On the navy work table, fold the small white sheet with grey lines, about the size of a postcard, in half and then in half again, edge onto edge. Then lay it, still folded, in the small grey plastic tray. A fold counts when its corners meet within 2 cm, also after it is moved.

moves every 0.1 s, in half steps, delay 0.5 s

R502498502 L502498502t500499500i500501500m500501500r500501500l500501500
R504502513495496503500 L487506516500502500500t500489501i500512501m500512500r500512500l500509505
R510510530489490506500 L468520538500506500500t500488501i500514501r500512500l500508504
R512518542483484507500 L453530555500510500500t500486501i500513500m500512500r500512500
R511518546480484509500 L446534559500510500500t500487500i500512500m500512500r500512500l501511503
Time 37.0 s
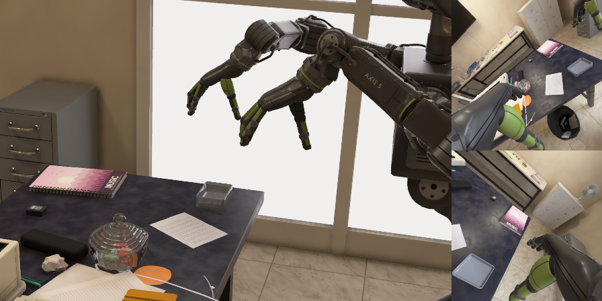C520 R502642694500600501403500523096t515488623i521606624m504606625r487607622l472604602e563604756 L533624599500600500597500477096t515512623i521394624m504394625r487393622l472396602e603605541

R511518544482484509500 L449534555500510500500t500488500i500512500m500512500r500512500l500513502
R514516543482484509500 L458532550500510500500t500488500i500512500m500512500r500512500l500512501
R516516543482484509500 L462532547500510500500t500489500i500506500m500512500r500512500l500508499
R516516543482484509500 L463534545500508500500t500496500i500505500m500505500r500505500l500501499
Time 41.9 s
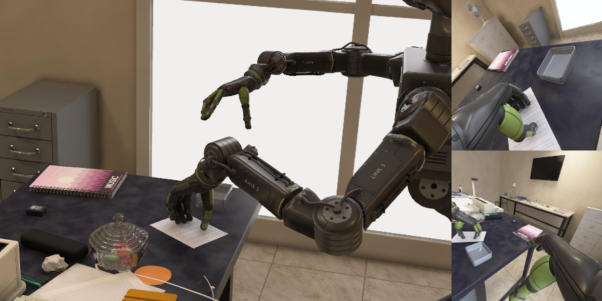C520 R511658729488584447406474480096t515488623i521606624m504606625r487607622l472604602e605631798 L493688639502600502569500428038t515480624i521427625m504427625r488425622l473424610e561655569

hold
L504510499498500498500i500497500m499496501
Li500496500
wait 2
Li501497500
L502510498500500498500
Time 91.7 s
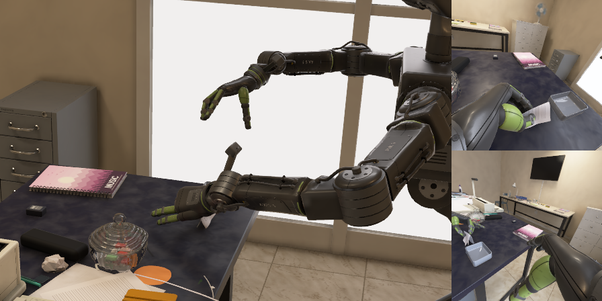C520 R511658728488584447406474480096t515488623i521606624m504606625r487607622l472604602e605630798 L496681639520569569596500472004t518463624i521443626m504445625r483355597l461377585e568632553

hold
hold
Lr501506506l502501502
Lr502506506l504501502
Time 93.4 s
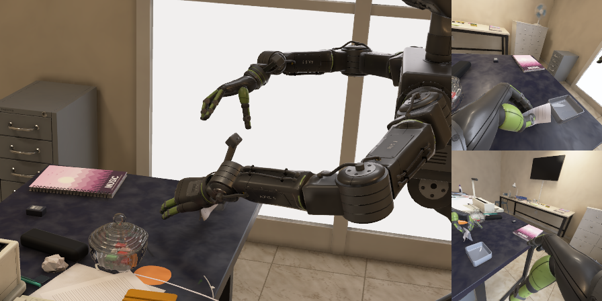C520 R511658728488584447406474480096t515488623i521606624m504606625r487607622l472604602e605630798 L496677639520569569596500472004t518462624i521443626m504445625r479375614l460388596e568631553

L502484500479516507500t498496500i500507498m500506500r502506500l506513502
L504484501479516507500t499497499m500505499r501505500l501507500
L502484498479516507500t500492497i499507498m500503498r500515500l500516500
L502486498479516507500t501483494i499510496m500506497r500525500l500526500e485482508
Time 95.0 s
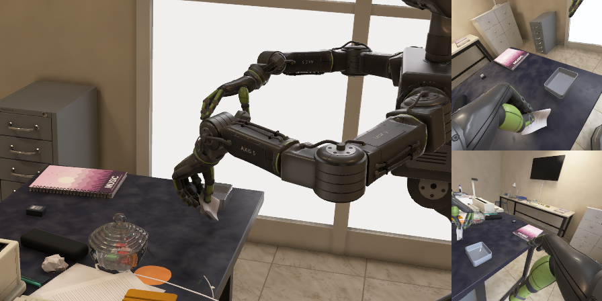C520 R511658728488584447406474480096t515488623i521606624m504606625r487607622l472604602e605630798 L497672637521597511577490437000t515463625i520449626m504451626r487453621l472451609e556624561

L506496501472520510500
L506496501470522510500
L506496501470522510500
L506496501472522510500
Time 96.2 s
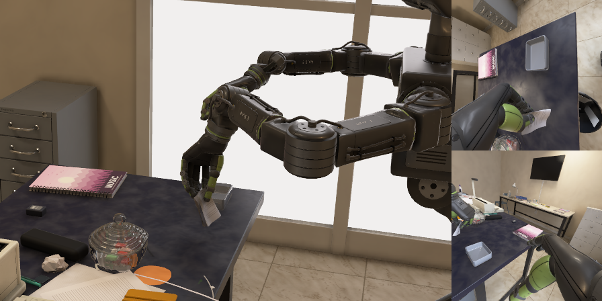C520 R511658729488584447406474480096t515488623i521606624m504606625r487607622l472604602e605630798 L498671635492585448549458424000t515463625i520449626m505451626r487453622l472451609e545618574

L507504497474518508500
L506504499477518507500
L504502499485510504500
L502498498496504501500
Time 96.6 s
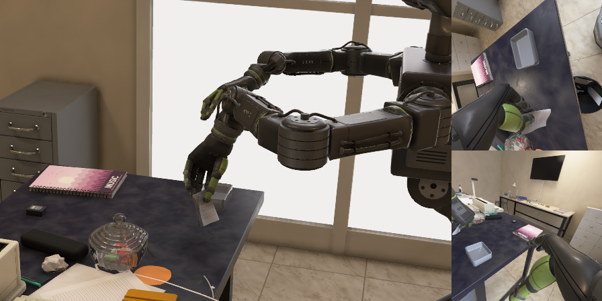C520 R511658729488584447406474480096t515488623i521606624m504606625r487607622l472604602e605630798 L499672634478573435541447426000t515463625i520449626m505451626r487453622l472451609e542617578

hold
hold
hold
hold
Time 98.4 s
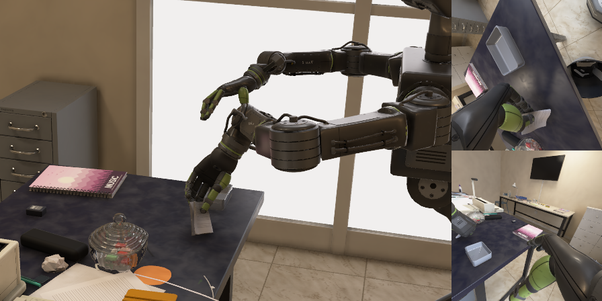C520 R511658729488584447406474480096t515488623i521606624m504606625r487607622l472604602e605630798 L497681636462563432538444427000t515463625i520449626m505451626r487453622l472451609e541622580

L500506502526500512500
L500506500524500512500
L500504500524500512500
L500502500524500514500
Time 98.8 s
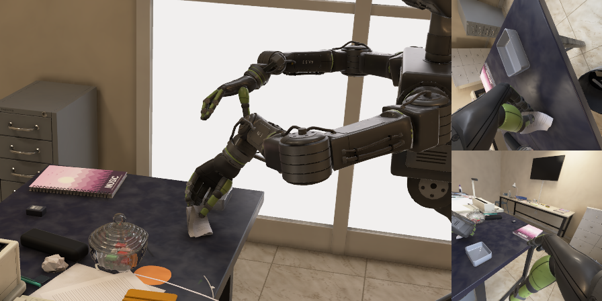C520 R511658729488584447406474480096t515488623i521606624m504606625r487607622l472604602e605630798 L497683638455571445542462418000t515463625i520450626m504450626r487453622l472451609e546624573

L502502500526502514500
L502504500526502512500
L502504500524500512500
L502502500524500514500
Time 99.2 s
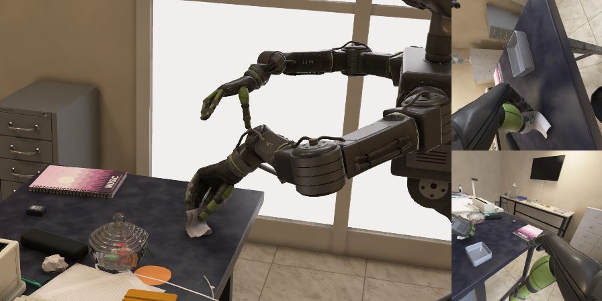C520 R511658729488584447406474480096t515488623i521606624m504606625r487607622l472604602e605630798 L496685639448576460545485412000t515463625i520450626m504450627r487453622l472451609e551627567

L500502498528500514500
L500502498530500515500
L502502498528500514500
L505502497528500514500
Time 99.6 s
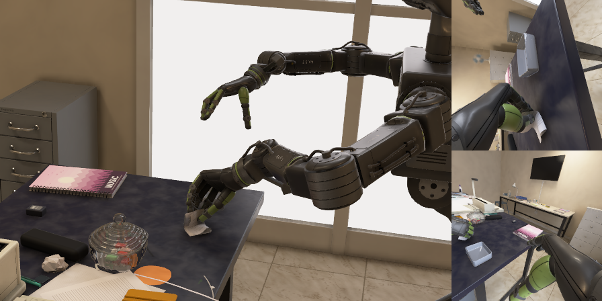C520 R511658729488584447406474480096t515488623i521606624m504606625r487607622l472604602e605630798 L496686640442576473545503411000t515464625i520450626m505450627r487453622l472451609e557630561

L505502497526500514500
L503502496524500512500
L503500496524500512500
L503500496522500512500
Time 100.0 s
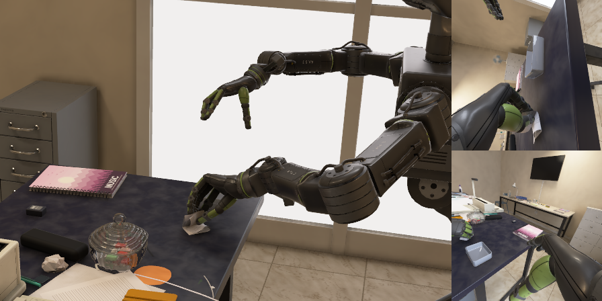C520 R511658728488584447406474480096t515488623i521606624m504606625r487607622l472604602e605630798 L495686640432573490543529415000t515464625i520450626m505450627r487453622l472451609e564634557

L503500496513500508500
L500500498506500503500
hold
hold
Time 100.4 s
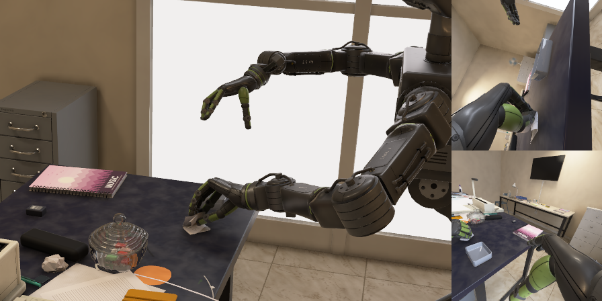C520 R511658729488584447406474480096t515488623i521606624m504606625r487607622l472604602e605630798 L496686640427568502540546421000t515464625i520450626m505450627r487453622l472451609e570639554

L502494500498500500500
L502486500496504497500
L500472500491510495500
L498460500487516494500
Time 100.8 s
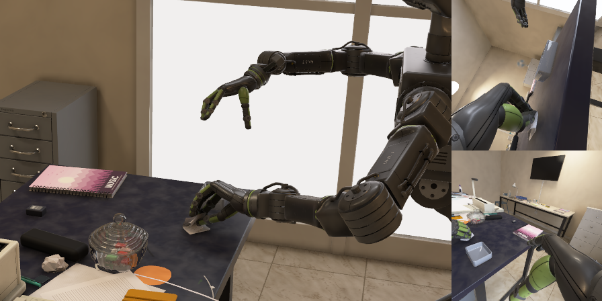C520 R511658729488584447406474480096t515488623i521606624m504606625r487607622l472604602e605630798 L496686640425565506538552424000t515464625i520450626m505450627r487453622l472451609e572640553

L501458506485518494500
L506462515485518492500
L507464519487518492500
L507466521487518492500
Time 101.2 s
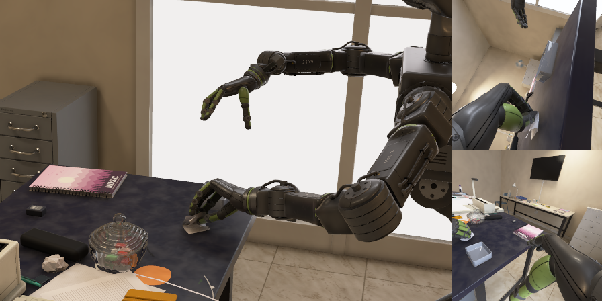C520 R511658728488584447406474480096t515488623i521606624m504606625r487607622l472604602e605630798 L496684640426567506537548420000t515464625i520450625m505450627r487453622l472451609e571637552

L510466530483520491500
L514466541481524489500e460446522
Re500500500 L515466545479524489500e457438530
L513466545479524489500e458436534
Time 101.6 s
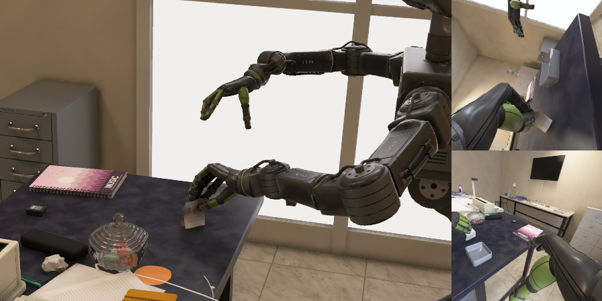C520 R511658729488584447406474480096t515488623i521606624m504606625r487607622l472604602e605630798 L496676642431572509528537412000t515464625i520450625m505451626r487453622l472451609e569629552

L515478545481522489500e457444540
L516488543483520491500
L516496543485520492500
L514494543485520492500
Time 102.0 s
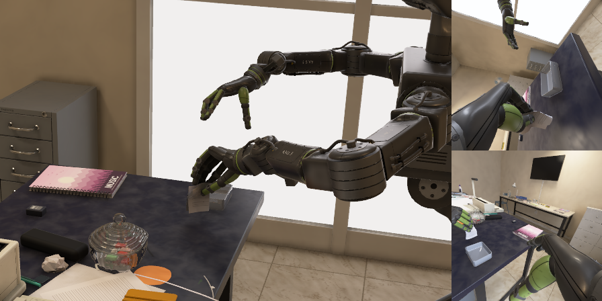C520 R510658728488584447406474480096t515488623i521606624m504606625r487607622l472604602e605630798 L499670650438578510515524404000t515464625i520450625m505451626r487453622l472451609e562618556

L514496543485518492500
L514498543485518492500
L514504539485518492500
L513508536487516492500
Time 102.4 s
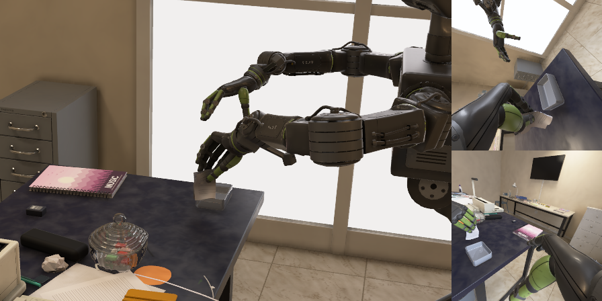C520 R511658729488584447406474480096t515488623i521606624m504606625r487607622l472604602e605630798 L502667660445583508500510401000t515464625i520450625m505451626r487453622l472451609e553608564

L513512532489514492500
L512512530491514495500
L507506517492508497500e486496526
Le494494515
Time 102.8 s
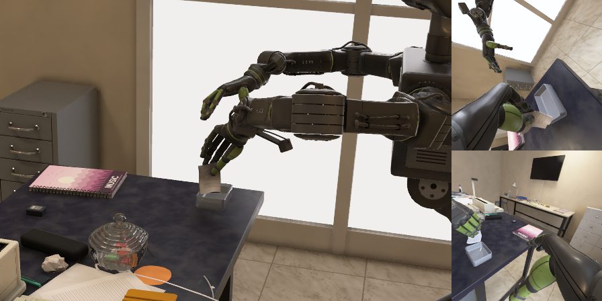C520 R511658729488584447406474480096t515488623i521606624m504606625r487607622l472604602e605630798 L505668669451587506487499401000t515464625i520450625m505451626r487453622l472451609e546601575

hold
L502498498
L502496498
L501486496501502506500
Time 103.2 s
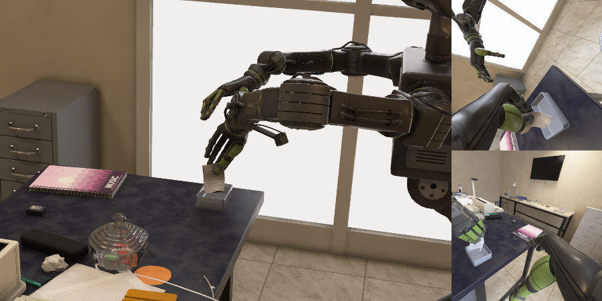C520 R511658729488584447406474480096t515488623i521606624m504606625r487607622l472604602e605630798 L507670675456590503478493403000t515464625i520450625m505451626r487453622l472451609e542600582

L500474488502502512500
L498474463503502519500
L493484438503502519500
L490496432502502514500e537508443
L489508438500500510500
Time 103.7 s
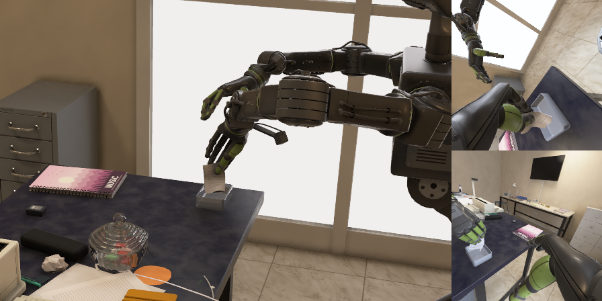C520 R511658729488584447406474480096t515488623i521606624m504606625r487607622l472604602e605630798 L507670675456590503478492403000t515464625i520450625m505451626r487453622l472451609e542599582

L491512442501500508500
L491516442499500506500
L490528434499502504500
L487542429e535544459
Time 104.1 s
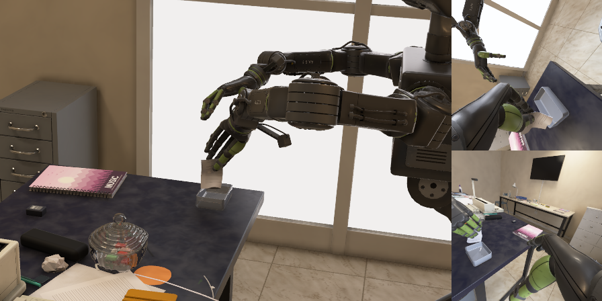C520 R511658729488584446406474480096t515488623i521606624m504606625r487607622l472604602e605630798 L505665666445583506477492403000t515464625i520450625m505451626r487453622l472451609e549600571

L488554446496500501500
L495556469494500501500
L499548492502500500500
L502538502512500498500
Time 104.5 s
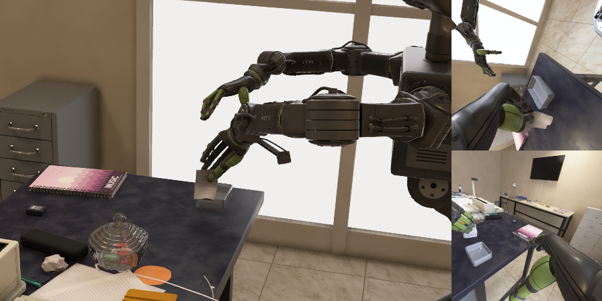C520 R511658729488584447406474480096t515488623i521606624m504606625r487607622l472604602e605630798 L503669653440580506477490403000t515464625i520450625m505451626r487453622l472451609e556605562

L504528503523500493500
L504518501527500494500
L502508498519500497500
hold
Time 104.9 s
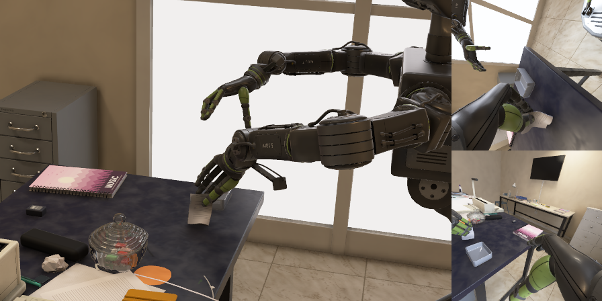C520 R511658728488584447406474480096t515488623i521606624m504606625r487607622l472604602e605630798 L501680643439579505477488403000t515464625i520450625m505451626r487453622l472451609e559611559

hold
hold
L502498500
Lt502480493
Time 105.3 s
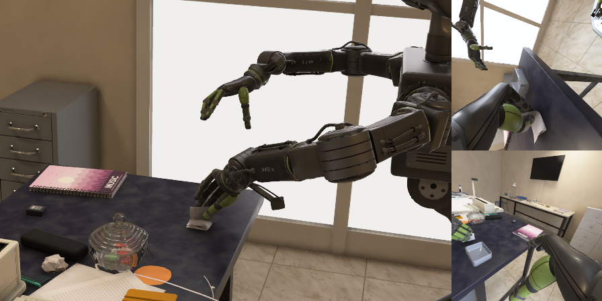C520 R511658728488584447406474480096t515488623i521606624m504606625r487607622l472604602e605630798 L501686644442580517477505403000t515464625i520450625m505450627r487453622l472451609e561618557

L501498496t501489496i501503499m499499499r499492501l498493501
L499498494498498500500t500507499i502484502m499484500r499480502l498482502
Lt500519500i501476501m500475500r499473501l499475501
Lt500522500i500475500m500480499r500482499l502477499
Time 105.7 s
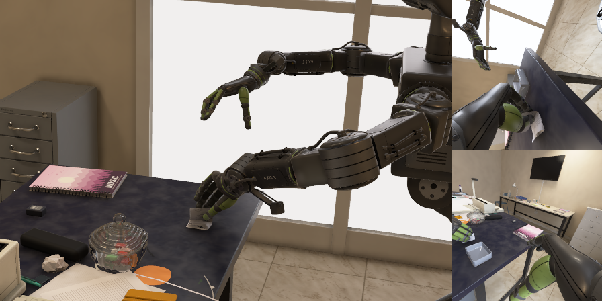C520 R511658729488584447406474480096t515488623i521606624m504606625r487607622l472604602e605630798 L501686644442580519477506403000t515464625i520450625m505450627r487453622l472451609e561618557

L500498500497500493500i500483497m500488499r502493498
L500496500496502485500t500506499m500493499r501494499l502493499
L496494501495502477500i500497499m500496500
L496496501494500471500t500499500r500495500
L494496499493500465500e469492530
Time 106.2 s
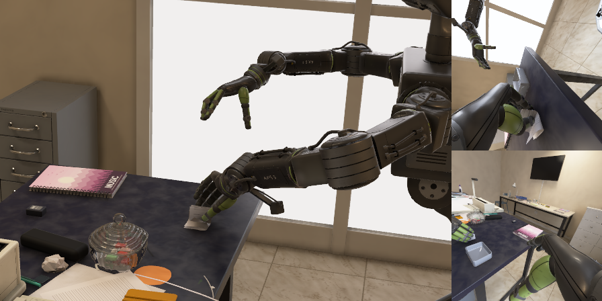C520 R511658728488584447406474480096t515488623i521606624m504606625r487607622l472604602e605630798 L500686643442580517478505403035t515479625i521430627m504428626r486428623l471427611e561618556

L494494497496502463500
L494494497496502463500
L495496495495502465500
L493496495495502467500
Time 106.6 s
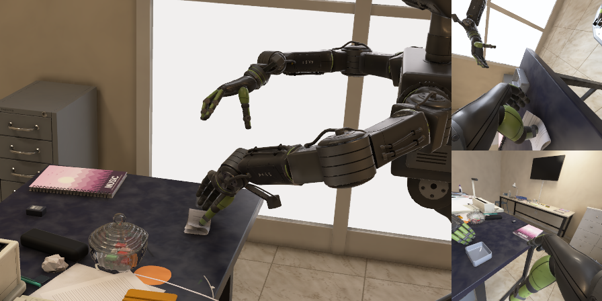C520 R511658728488584447406474480096t515488623i521606624m504606625r487607622l472604602e605630798 L500686643456589515478505403048t515485624i521422625m504422626r487422622l473420610e558617559

L495496493494502471500
L497496493495502477500
L497496493499502482500e480500523
L497498495
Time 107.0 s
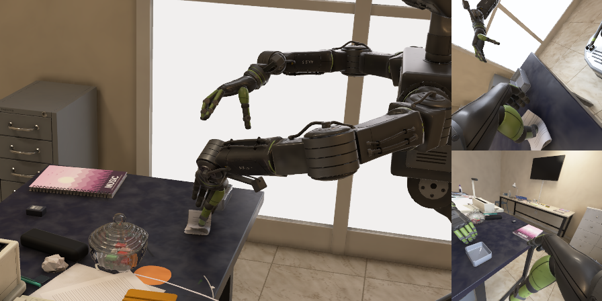C520 R511658728488584447406474480096t515488623i521606624m504606625r487607622l472604602e605630798 L500686642479597512478508403047t515484624i521422625m504422626r487421622l473420610e551617566

L499498496501500496500
L503500496
L502498498
hold
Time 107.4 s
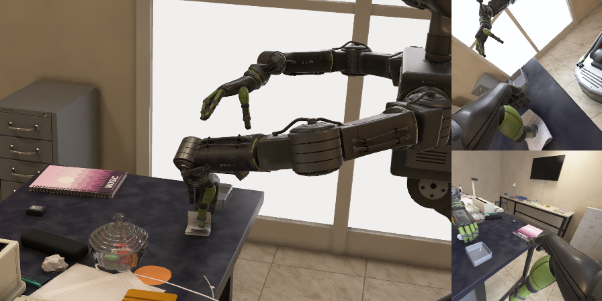C520 R511658729488584447406474480096t515488623i521606624m504606625r487607622l472604602e605630798 L499685641501599510478510403047t515484624i521422625m504422626r487421622l473420610e547618571

hold
L502494500
L502492500
L502490500
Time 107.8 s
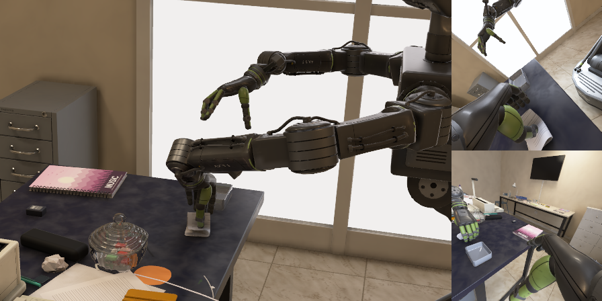C520 R511658729488584447406474480096t515488623i521606624m504606625r487607622l472604602e605630798 L499685640503599510478511403047t515484624i521422625m504422626r487421622l473420610e546618572

L502492500
L500492498
L500492498
hold
L502496500
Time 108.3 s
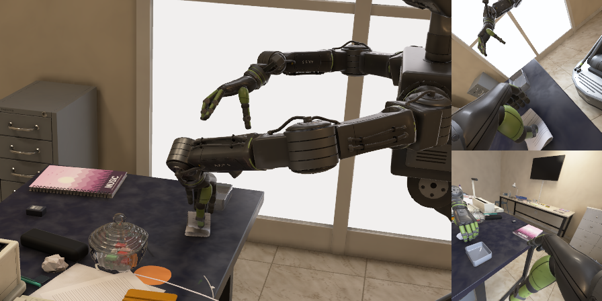C520 R511658729488584447406474480096t515488623i521606624m504606625r487607622l472604602e605630798 L499685640503599510478511403047t515484624i521422625m504422626r487421622l473420610e546617572

hold
hold
L500500502488494500500
L497502506476488498500
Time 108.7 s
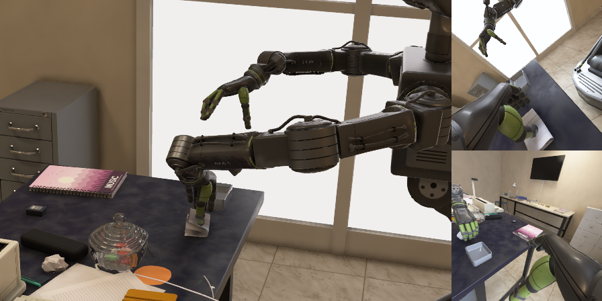C520 R511658729488584447406474480096t515488623i521606624m504606625r487607622l472604602e605629798 L498683640503599510478511403047t515484624i521422625m504422626r487421622l473420610e546617572

L497502508472486498500
L497504506472486498500
L497504506474486498500e483470532
L497504504476488498500
L500502502484492498500
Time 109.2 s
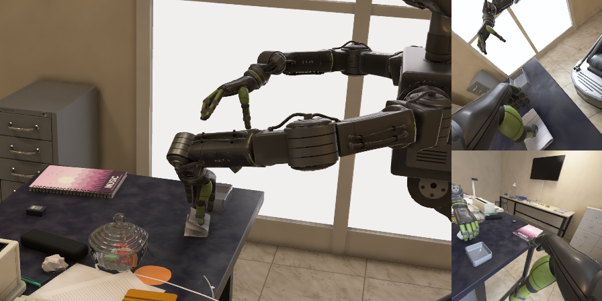C520 R511658728488584447406474480096t515488623i521606624m504606625r487607622l472604602e605630798 L498684640503600502482502402047t515484624i521422625m504422626r487421622l473420610e545615573

hold
hold
hold
L502498498496500501500t500494500i500505500m500506500r500505500l500503500
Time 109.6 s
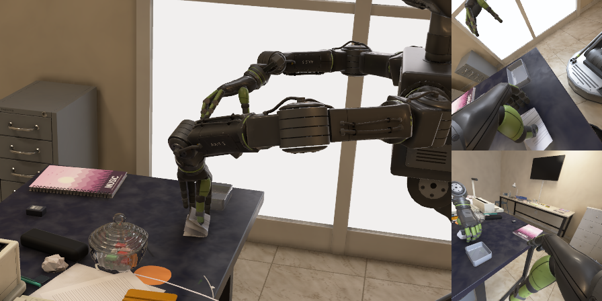C520 R511658729488584447406474480096t515488623i521606624m504606625r487607622l472604602e605630798 L497685641506598481492482402047t515484624i521422625m504422626r487421622l473420610e542609579

L501498496494500501500
L501496494494500501500i500505500m500506500r500505500l500503500
L501498494494500501500t500496500i500505500m500506500r500505500l500503500
L501498494492500501500t500496500i500504500m500506500r500505500l500503500
L501498494492500501500t500496500i500505500m500506500r500505500l500503500
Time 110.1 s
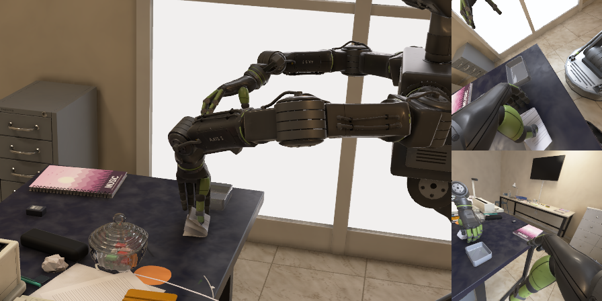C520 R511658728488584447406474480096t515488623i521606624m504606625r487607622l472604602e605630798 L497686640507598479493480402045t515483624i521423625m504423626r487422622l473420610e541608581

L501496494492500501500t500496500i500505500m500506500r500505500l500504500
L501498494490500500500t500495500i500505500m500506500r500505500
L501498496488500500500t500495500i500505500m500506500r500505500l500504500
L500498498486500502500t500495500i500505500m500506500r500505500l500505500
